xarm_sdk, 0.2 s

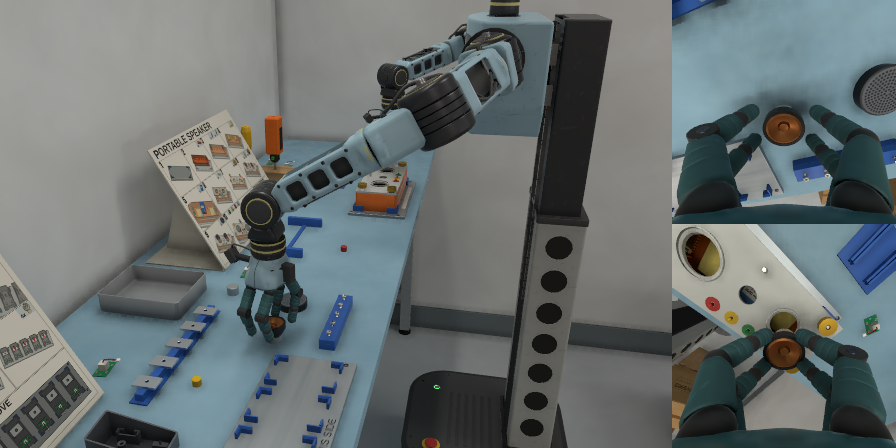R 323 -301 117, 0 0 -100, 67 -74 0, 22, tips 19 -19 130, 19 19 130, -19 22 131, -19 -22 131. L 417 526 36, 0 0 -100, -31 -95 0, 51, tips 19 34 131, 19 -34 131, -19 -34 131, -19 33 131. Base. Camera 109 1379 597, 20 -90 -39, -98 -22 -1
right.set_servo_cartesian([322.9, -300.7, 117.1, 179.8, 0.0, 42.2])
right.set_gripper_position(166)
right.move_thumb(19.4, -18.8, 129.9)
right.move_index(18.6, 19.3, 130.1)
right.move_middle(-18.6, 21.5, 130.8)
right.move_ring(-18.6, -21.8, 130.8)
left.set_servo_cartesian([416.7, 526.3, 36.0, -180.0, 0.0, -17.9])
left.set_gripper_position(391)
left.move_thumb(18.6, 34.1, 130.9)
left.move_index(18.6, -33.5, 131.2)
left.move_middle(-18.6, -34.0, 131.0)
left.move_ring(-18.6, 33.4, 131.2)
base.move(0.0, 0.0, 0.0)

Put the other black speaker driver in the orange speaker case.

right.set_servo_cartesian([331.1, -292.9, 105.8, 179.8, 0.1, 42.2])
right.set_gripper_position(54)
right.move_thumb(18.7, -5.2, 125.0)
right.move_index(18.6, -2.8, 121.2)
right.move_middle(-18.6, -4.9, 119.9)
right.move_ring(-18.6, 4.4, 119.8)
left.set_servo_cartesian([416.8, 526.3, 36.1, -180.0, 0.0, -17.9])
left.set_gripper_position(314)
left.move_thumb(18.6, 29.1, 130.9)
left.move_index(18.6, -28.5, 131.2)
left.move_middle(-18.6, -29.0, 131.0)
left.move_ring(-18.6, 28.4, 131.2)
base.move(0.0, -0.1, 0.0)
